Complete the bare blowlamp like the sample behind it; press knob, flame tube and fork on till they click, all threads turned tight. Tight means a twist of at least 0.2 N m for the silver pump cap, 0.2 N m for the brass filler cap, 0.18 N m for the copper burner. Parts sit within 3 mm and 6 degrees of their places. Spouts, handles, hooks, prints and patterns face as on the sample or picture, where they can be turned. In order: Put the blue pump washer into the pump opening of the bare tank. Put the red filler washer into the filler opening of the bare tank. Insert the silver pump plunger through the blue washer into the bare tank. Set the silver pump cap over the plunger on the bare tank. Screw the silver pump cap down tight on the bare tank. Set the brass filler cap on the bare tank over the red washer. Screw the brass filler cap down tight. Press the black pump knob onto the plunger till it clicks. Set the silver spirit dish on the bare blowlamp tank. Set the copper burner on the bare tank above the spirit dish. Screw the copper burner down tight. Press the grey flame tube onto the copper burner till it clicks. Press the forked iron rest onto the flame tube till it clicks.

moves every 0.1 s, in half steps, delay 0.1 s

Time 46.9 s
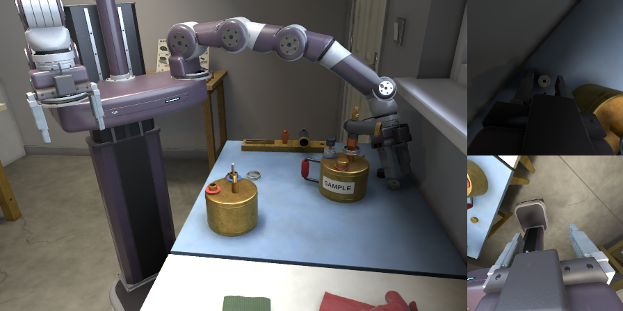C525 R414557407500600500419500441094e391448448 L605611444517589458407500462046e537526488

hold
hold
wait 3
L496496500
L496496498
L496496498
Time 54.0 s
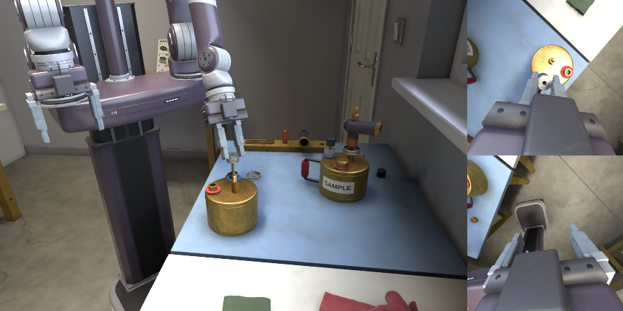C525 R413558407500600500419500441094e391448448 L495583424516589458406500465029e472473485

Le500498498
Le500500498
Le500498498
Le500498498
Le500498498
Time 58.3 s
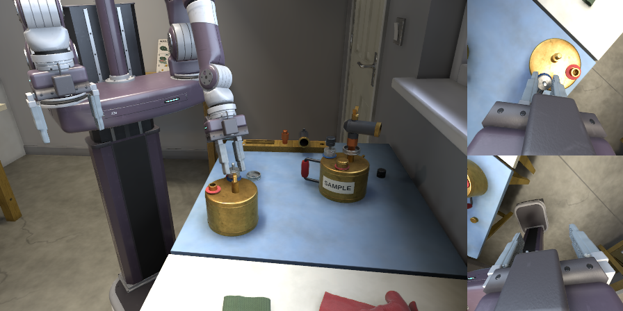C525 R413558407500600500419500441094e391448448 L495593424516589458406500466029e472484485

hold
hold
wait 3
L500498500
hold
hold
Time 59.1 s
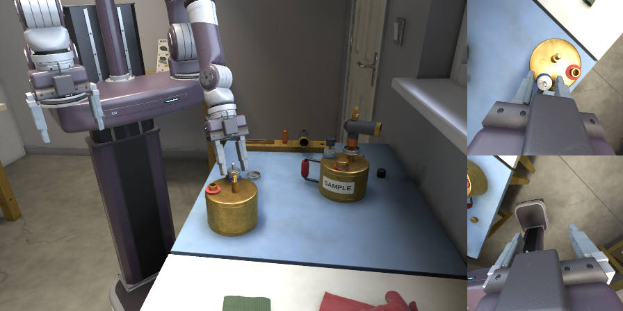C525 R413558407500600500419500441094e391448448 L495593424516589458406500466044e472484485

hold
L498498502506500503500
Re500502500 L498496504519500506500e522462441
L498496504527500509500
Re500502500 L498498504531500511500e521474439
L501500506531498511500
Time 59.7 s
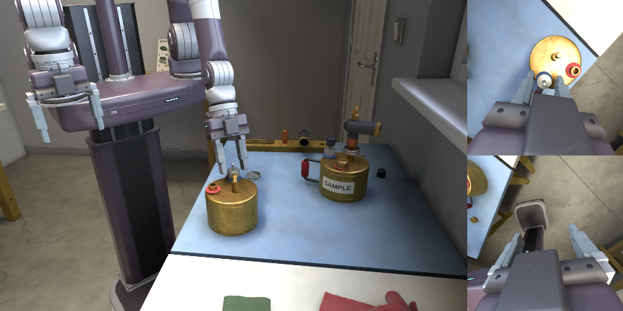C525 R413557407500600500419500441094e391448448 L494593425512593465406500466044e475478477

L500500504529500511500
L498502504529500511500
L497504506529500511500
L496504504523500508500
hold
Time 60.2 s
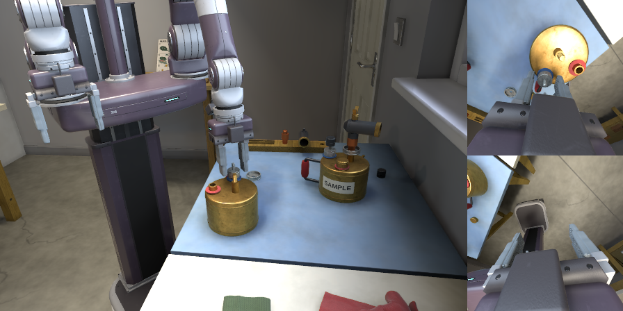C525 R413558407500600500419500441094e391448448 L494594426502600496406500465044e479480467

L500498502502500502500
hold
hold
hold
hold
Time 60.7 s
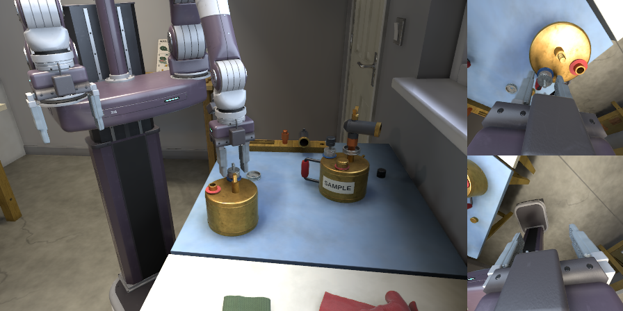C525 R413558407500600500419500441094e391448448 L494594426500600501406500465044e480481465

L498500502
hold
hold
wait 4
L498500502500500500495
L498504504500492500500
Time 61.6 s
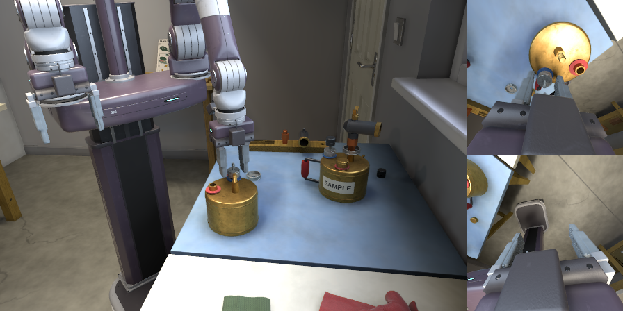C525 R413558407500600500419500441094e391448448 L494594426500600501406500465043e480481465

L498502504500454500500
L500500504500412498500
L500498502500392498500
L498498502500390500500
L498498502500390500500
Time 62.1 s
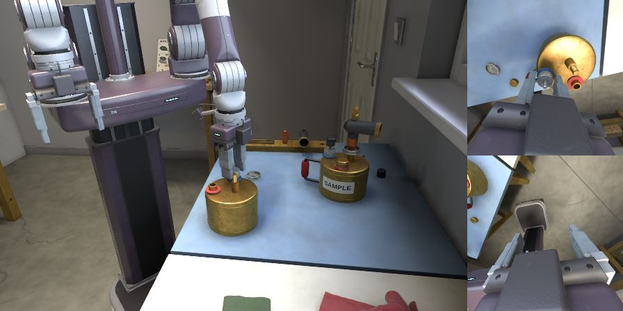C525 R413558407500600500419500441094e391448448 L494595426500600500446500416039e480481465

L500500502500388498500
L500500502500388498500
L498498502500390500500
L498498502500390500500
L500498502500388500500
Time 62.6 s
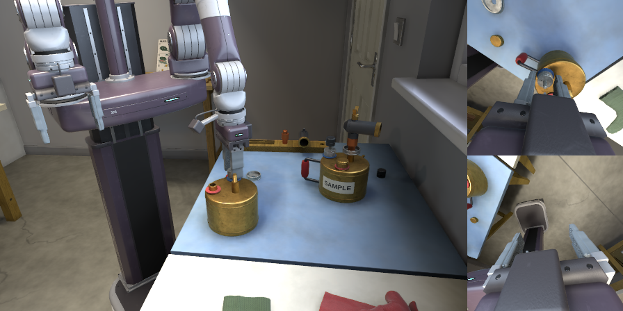C525 R413558407500600500419500441094e391448448 L494595426500600500545500411039e480481465

L500498500500388498500
L500498500500388498500
L498498502500390500500
L498498502500398500500
L500498502500434500500
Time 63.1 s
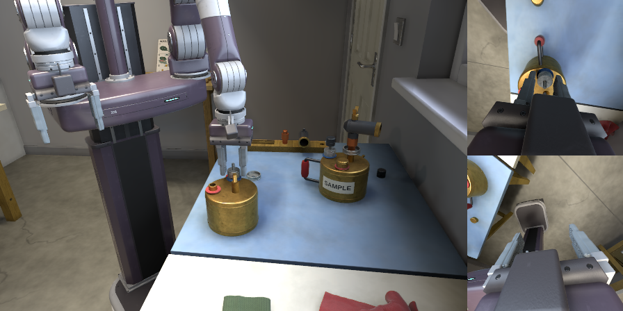C525 R413558407500600500419500441094e391448448 L494595426499600500600501493039e480480464

L500498502500476500461
hold
hold
hold
L498500502500510498500
L498500502500550500500
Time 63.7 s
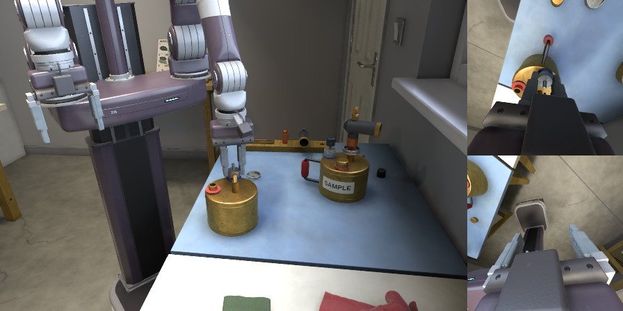C525 R413558407500600500419500441094e391448448 L494595426499600500599501513029e480480464

L500502502500594500500
L498502502500616500500
L498504502500620500500
L498504502498622500500
L498504502498622502500
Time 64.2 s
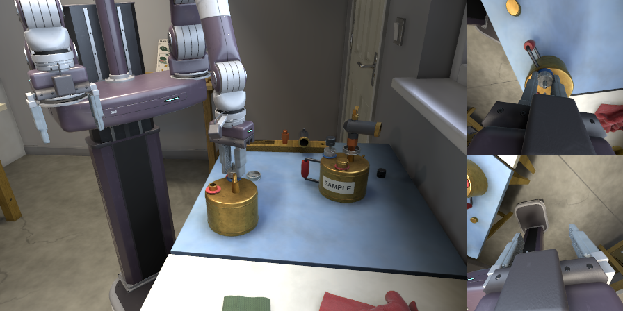C525 R413558407500600500419500441094e391448448 L494595426500600500578500438029e480480464

L498504502500620502500
L498504502500620502500
L498504502500622502500e498506502
Re502500500 L498504502500620502500
L498504502500620502500
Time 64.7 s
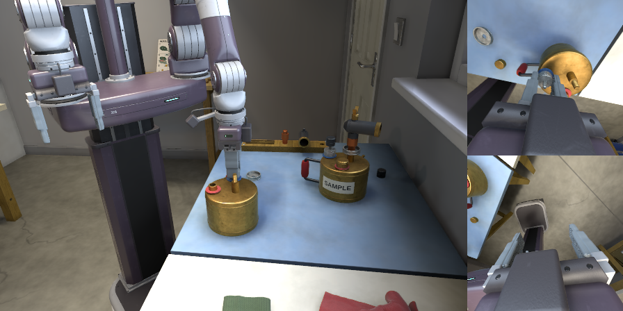C525 R413558407500600500419500441094e391449448 L494595426500600500477500403029e480481464

L498504502500620502500
L498504502500620502500
L498504502500620502500
L498504502500622502500e500506502
Re502500500 L498504504500620502500
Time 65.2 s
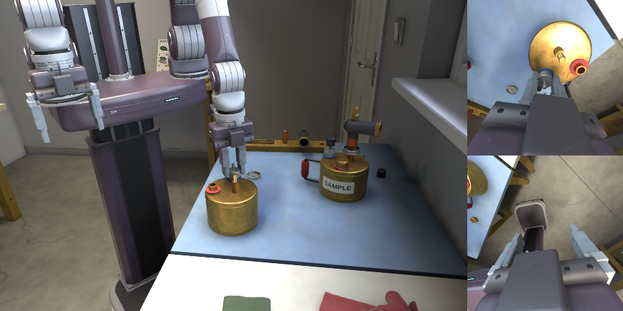C525 R413558407500600500419500441094e391448448 L494595426501600500402501478029e480480464

L498504504500620502500
L498504502502620502500
L500504502502620502500
L500504502502620504500e502506500
L500504502502620502500
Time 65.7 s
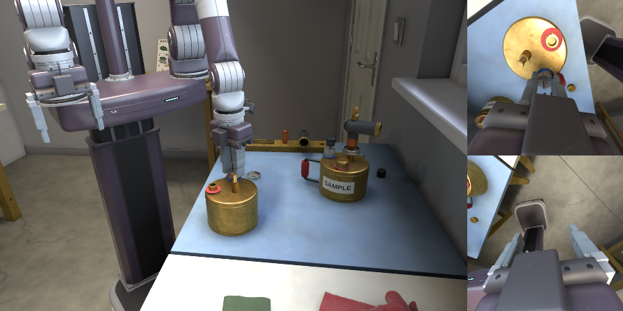C525 R413558407500600500419500441094e391448448 L494595426501600499438501578029e480480464

L500504502500620502500
L500502502500620502500
L500502502500622502500
L500500502500620502500
L500500502500612500500
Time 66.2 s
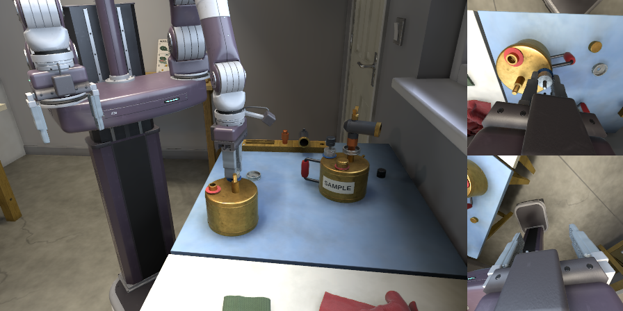C525 R413558407500600500419500441094e391449448 L494595426500600500544500590029e480481464

L500498502500570500500
L500498502500526500510
L500498502500504500509
hold
hold
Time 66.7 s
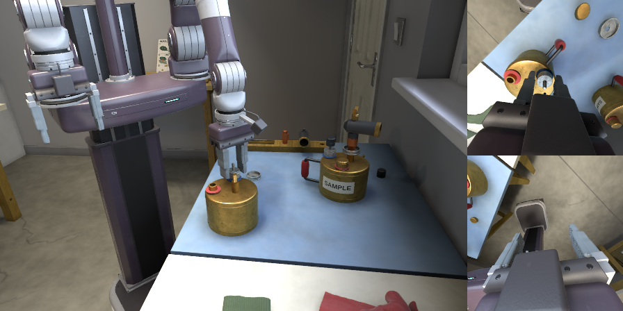C525 R413558407500600500419500441094e391449448 L494595426500600500584500555039e480481464

hold
hold
L498500502500450500500
L498500502500400500500
L500498502500382498500
L500498502500382498500
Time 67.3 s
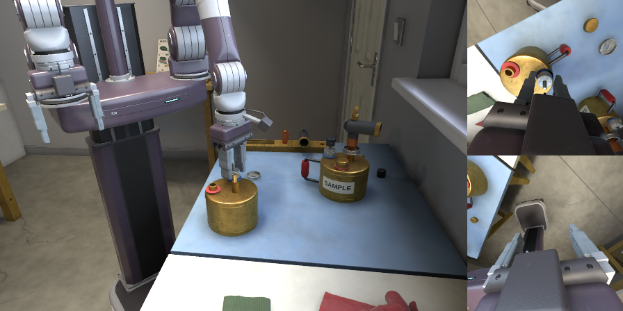C525 R413558407500600500419500441094e391449448 L494595426500600500558500581038e480481464

L498498502500380500500
L498498502500378500500
Re500498500 L500498502502380500500e498506504
L500500502502382500500
L500498502500380498500
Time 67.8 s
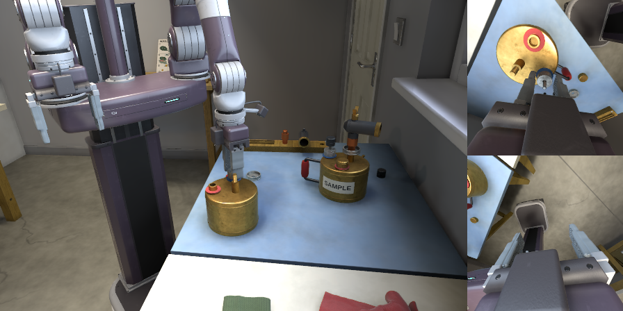C525 R413558407500600500419500441094e391448448 L494595426500600500453500588038e480481464

L498498502500378498500
L498498502500380500500
L498500502500380500500
L500498502500380500500
L500498502500382500500
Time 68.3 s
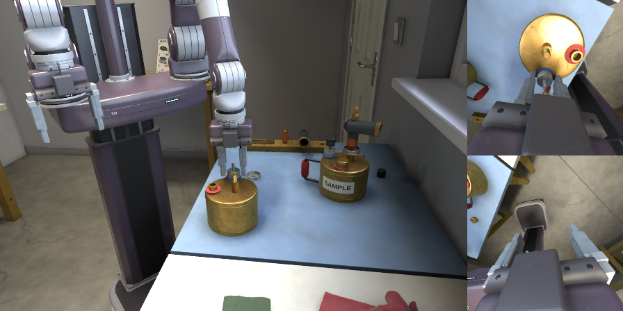C525 R413558407500600500419500441094e391448448 L494595426500600500400500495038e480481464

L500498502502380500500
L498500502502380500500
L498500500500378498500
L498498502500380498500
L500498502500382500500
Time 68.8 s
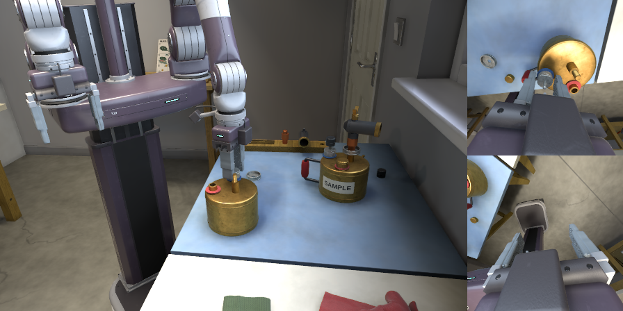C525 R413558407500600500419500441094e391448448 L494595426500600501461501408038e480481464

L500498502500380500500
L500498502500378498500
L498498502500380498500
L498498500500380500500
L500498502500380500500
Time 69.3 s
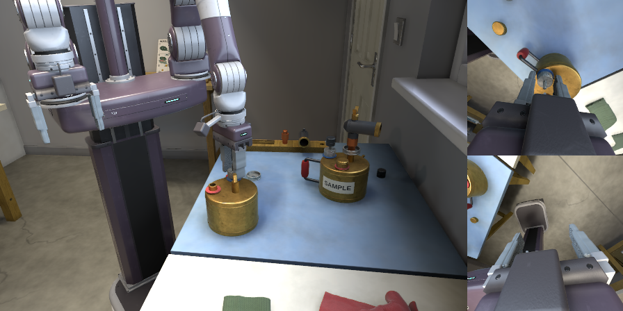C525 R413558407500600500419500441094e391448448 L494595426500600500565500424038e480481464

Re500498500 L500498502500380498500e499504506
L498500502500388498462
L498498502500430500500
L500498502500474500500
hold
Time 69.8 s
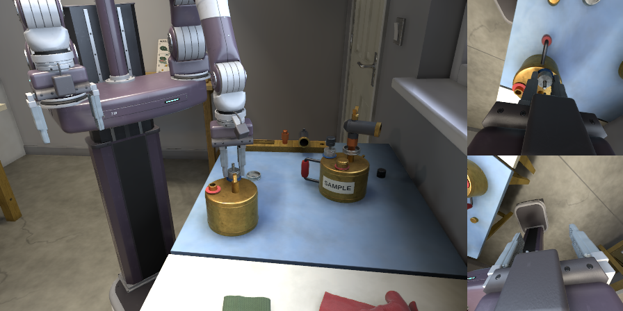C525 R413558407500600500419500441094e391448448 L494595426500600500599500511029e480481465

L500498502500510500500
L500500502500550500500
L500500502500594500500
L500502502500616500500
L500504502500620502500
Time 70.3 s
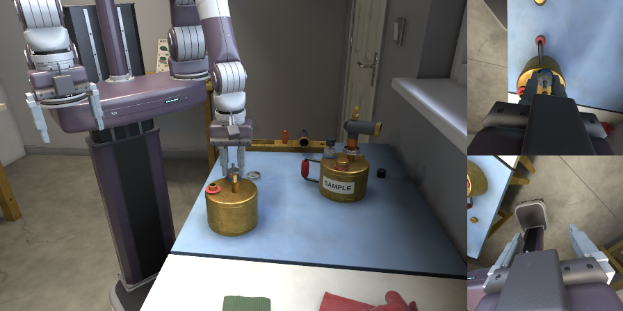C525 R413558407500600500419500441094e391448448 L494595426500600500597500477029e480481464

L500504502500620502500
L500504502500618502500
L498504502500620502500
L498504502500620502500
L500504502500620502500
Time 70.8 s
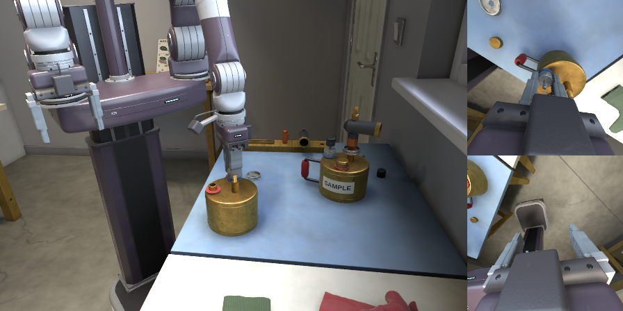C525 R413558407500600500419500441094e391448448 L494595426500600500522500402029e480481464

L500504502500620502500
L500504502500620502500
L500504502500620502500
L500504502500618502500
L500504502500618502500
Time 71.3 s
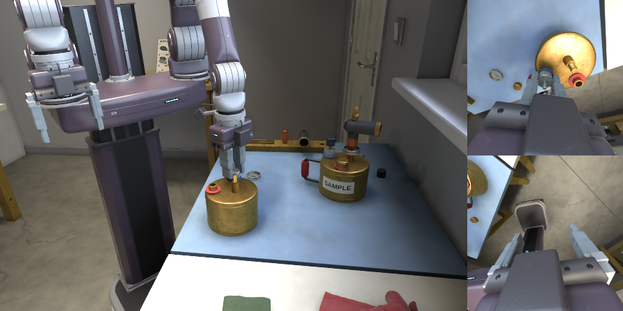C525 R413558407500600500419500441094e391448448 L494595426500600500421500439029e480481464

L500504502500620502500
L500504502500620502500
L500504502500620502500
L500504502500620502500
L500504502500622502500
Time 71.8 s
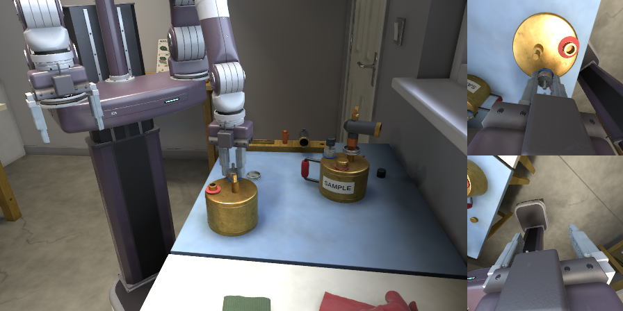C525 R413558407500600500419500441094e391448448 L494595426501600500410501543029e480481464

Re500498500 L500504502500620502500e500508504
L500504502502620502500
L500504502502620502500
L500502502502620502500
L500500502500618502500
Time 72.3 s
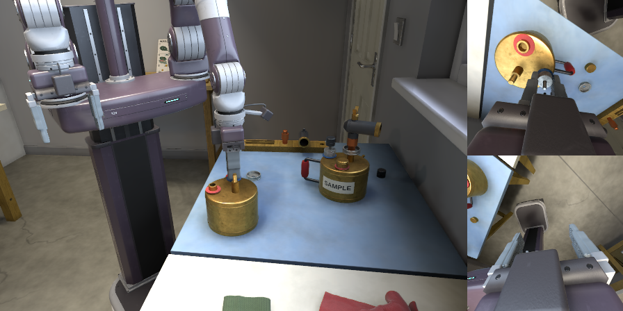C525 R413557407500600500419500441094e391448448 L494595426501600499501501600029e480481464

L500500502500620502500
L500498502500612500500
L500498502500570500500
L500498502500524500510
L500498502500504500509
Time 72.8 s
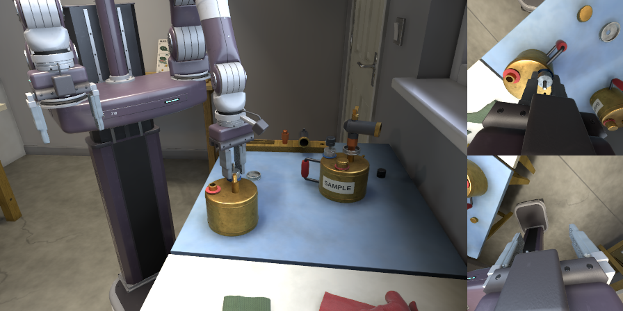C525 R413558407500600500419500441094e391448448 L494595426500600500581500559029e480481464

hold
hold
hold
hold
R516510498500496500460 L498498502500450500500
R534522494498490498460 L498498502500400500500
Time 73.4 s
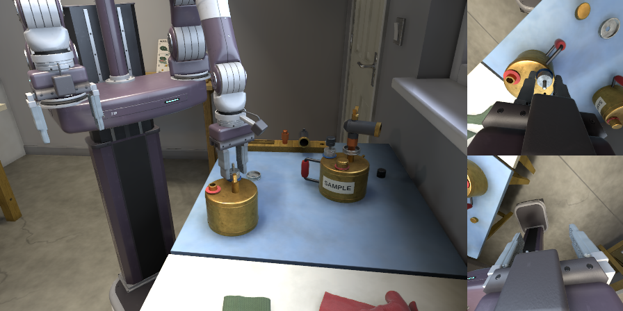C525 R414558406500600500419500441094e391448448 L494595426500600500581500558038e480481464

R555538488493474493460 L500500502500380498500
R571548484489456487460 L500500502500380498500
R581552485488442483463 L500498500500380500500
R583552485488432481500 L500498502500378500500
R583552485488430479500 L500498502502380500500
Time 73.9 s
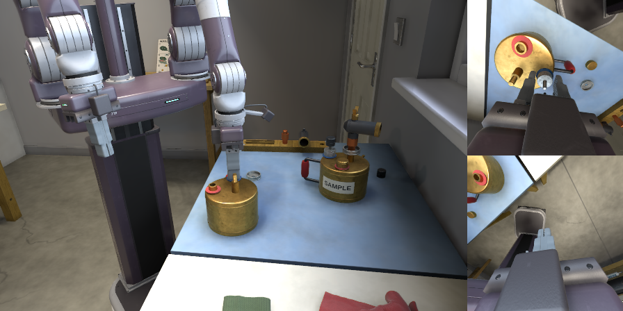C525 R431570403510599495445501416001e401453437 L494595426500600499485501599038e480481464

R583552487489430475500 L498498502502380500500
R583550489493430475500 L498498502500380500500
R583548489497430474500 L498500502500380498500
R583548491499430474500 L498500502500380500500
R582548491503432473500 L500498502500380500500
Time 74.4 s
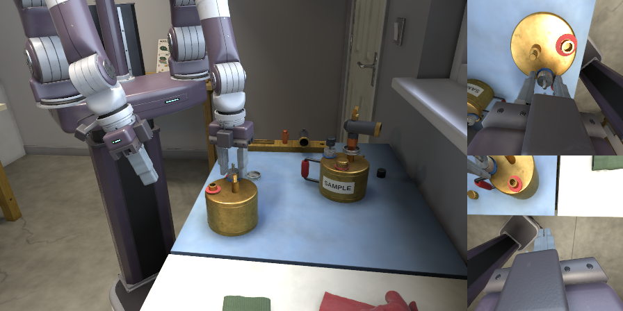C525 R453585399531595503507501400001e410469427 L494595426501600500404501529038e480481464

R580548491505432475500 L500498502502380500500
R578550491507430475500 L498500502502380500500
R576550494510434479500 L498500502500380500500
R572548494512440481500 L500498502500380500500
R560542495509456487500 L500498502500378500500
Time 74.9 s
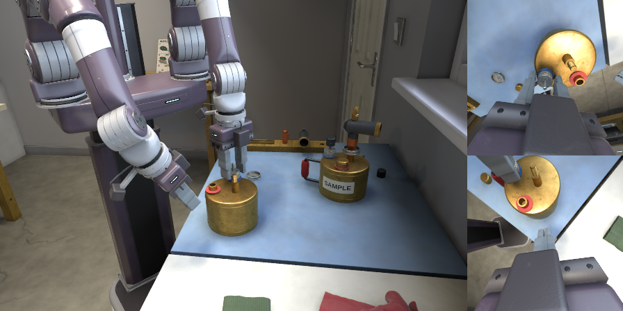C525 R474599396538586533564501423001e422492413 L494595426500600500432500427038e480481464

R548532495505476491500 L498498502500380500500
R532520496 L496498502500380498500
R518512498500498496500 L498498502502380498500
R508504499 L498498502500380500500
L500498500500380500500
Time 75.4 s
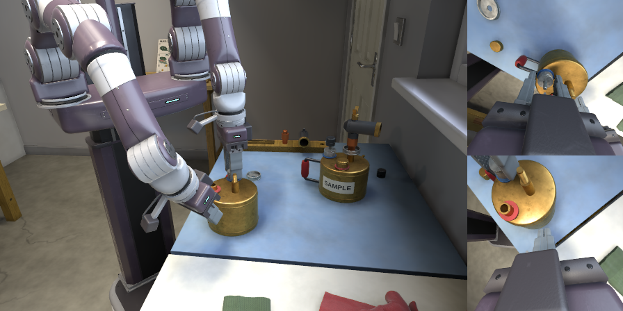C525 R483606395536583543576500435001e430508407 L494595426500600501537501407038e480480463

L500498500500380500500
L500498500500380498500
L498498502500380498500
L498498502500390500462
L498498502500430500500
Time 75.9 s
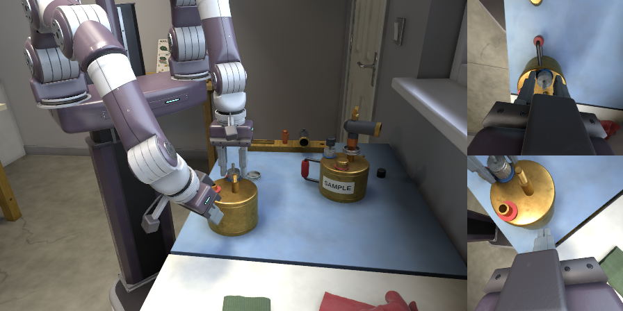C525 R483606395537583543576500435001e430508407 L494595426500600500600500492037e480480463

hold
hold
L500500502500508500500
L500500502500550500500
L500502502500594500500
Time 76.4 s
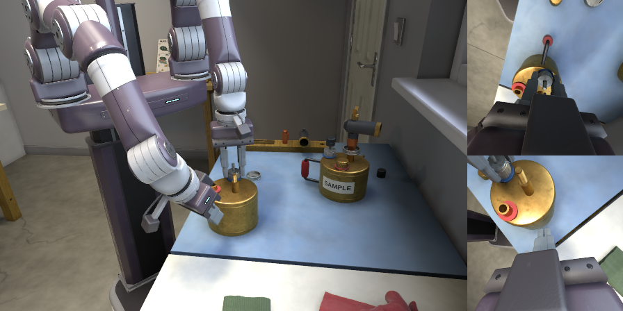C525 R483606395537583543576500435001e430508407 L494595426499600500600501506029e480480463

L498504502500616500500
L498504502500620500500
L498504502500620500500
L498504502500620502500
L498504502498620502500
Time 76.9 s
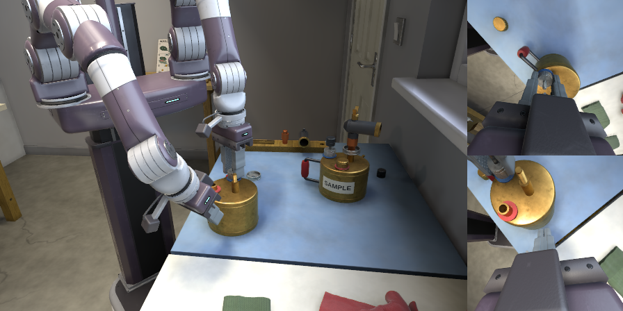C525 R483606395537583543576500435001e430508407 L494595426500600500553500415029e480480463

L498504502500620502500
L498504502500620502500
L498504502500620502500
L498504502500620502500
L498504502500620502500
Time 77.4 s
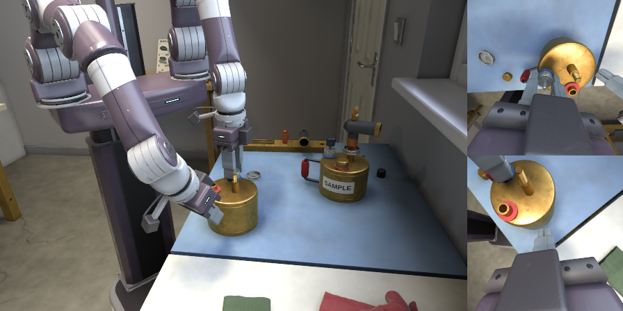C525 R483606395537583543576500435001e430508407 L494595426500600500447500415029e480480463

L498504502500620502500
L500504502498620502500
L500504502498620502500
L500504502500620502500
L500504502500620502500
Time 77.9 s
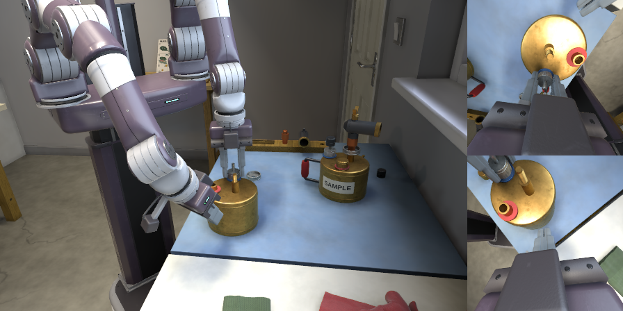C525 R483606395537583543576500435001e430508407 L494595426501600500401501511029e480480463

L500504502500620502500
L500504502500620502500
L500504502500620502500
L500504502500618502500
L500504502500620502500
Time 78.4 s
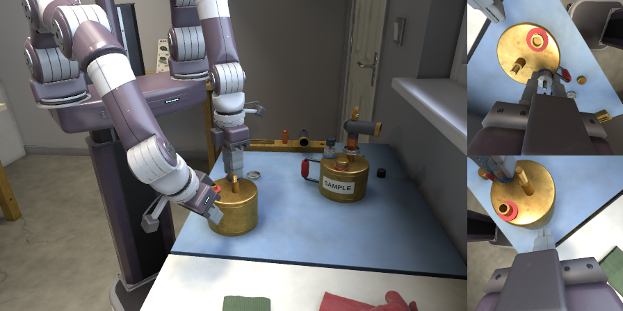C525 R483606395537583542576500435001e430508407 L494596426501600499466501594029e480480463

L500504502500622502500
L500502502500622502500
L500500502500620500500
L500500502500610500500
L500500502500568500500
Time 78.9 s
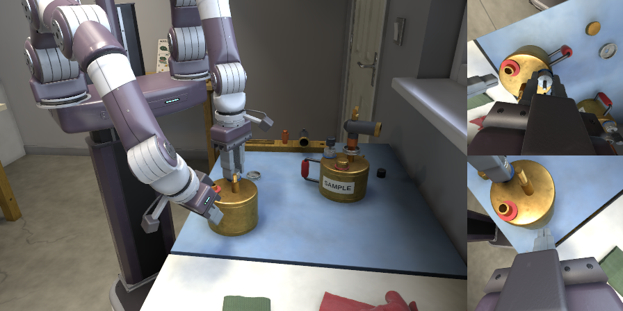C525 R483606395537583543576500435001e430508407 L494596426500600500562500578029e481480463

L500500502500526500510
L500500502500504500509
hold
L498498502
hold
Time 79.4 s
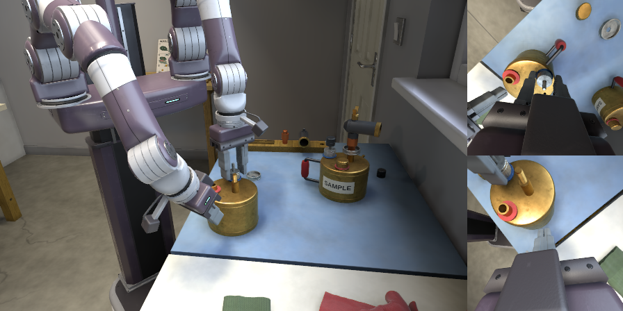C525 R484606395537583543576500435001e430508407 L494596426500600500583500556038e481480462

hold
hold
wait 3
R500498504
hold
R498498502
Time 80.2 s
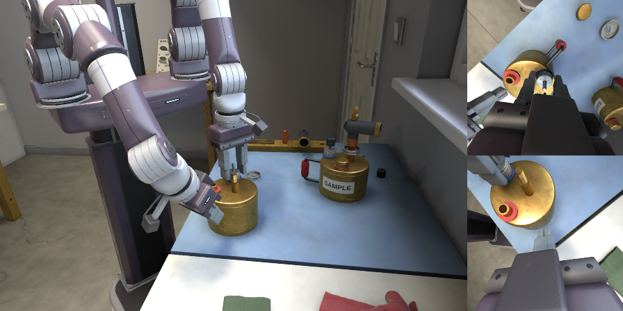C525 R484606395537583543576500435001e430508407 L494596426500600500583500556038e480480463

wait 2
L498498502500458500500
L498498502500414500500
L500498502500396500500
L500498502500396498500
L500498500502396498500
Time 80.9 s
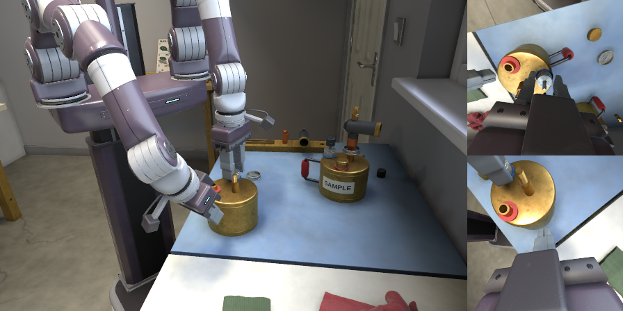C525 R483606395537583543576500435001e430508407 L494596426500600500545501589038e481480463

L498498500500394500500
L498498502500396500500
L500498502500396500500
L500500502500396500500
L498500502502396500500
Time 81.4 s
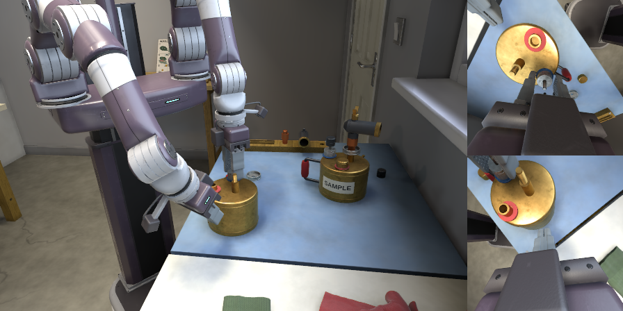C525 R484606395537583543576500435001e430508407 L494596426500600500451500587038e481480462

L498498500502394500500
L498498500500394498500
L498498502500394498500
L498498502500402500462
L500498502500440500500
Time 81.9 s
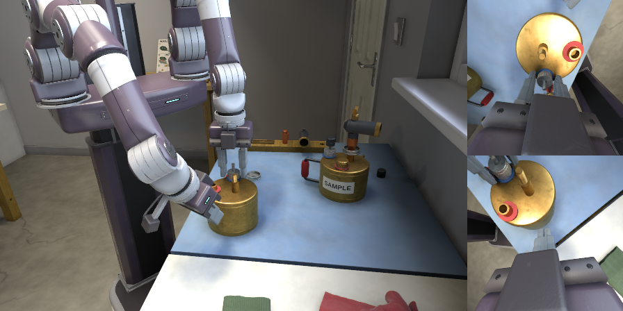C525 R484606395537583543576500435001e430508407 L494596426500600500400500508038e480480462

L500500502500478500500
hold
R500498504 L500500502500508500500
R505498511 L500500502500542500500
R508498521 L500502502500580500500
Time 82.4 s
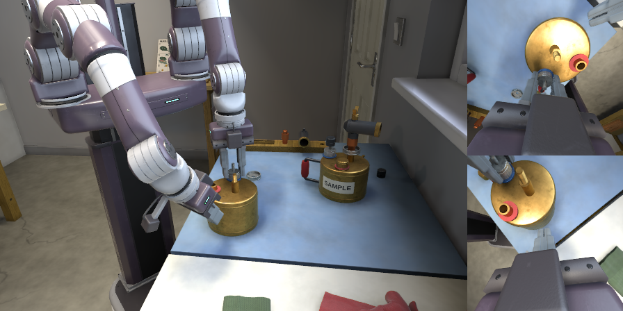C525 R483606395537583543576500435001e430508407 L494596426500600500402500481029e481480462

R506498519 L500504502500598500500
R503498512 L500504502500602500500
R503498510 L500504502500602502500
L500504502500594502500
R503498512 L500504502500560502500
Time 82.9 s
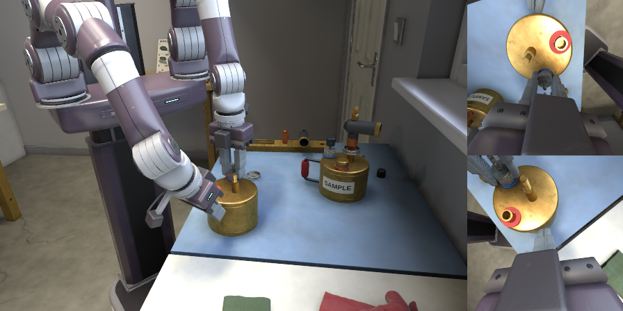C525 R485606398537583542576500435001e431507409 L494596426501600500422500562029e481480462

hold
L498504500
hold
L498504500500502500500
L498504500500514500500
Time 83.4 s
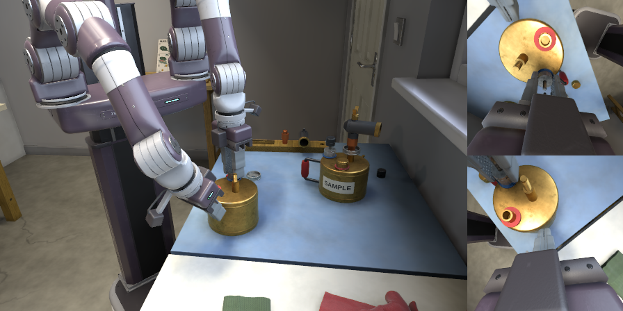C525 R485605398536583542576499435001e431507409 L494596426501600500441500581029e481480462

L498502500498526502500
L498500500498530502500
L498500500500532502500
L498498498500532500500
L498498498500532500500
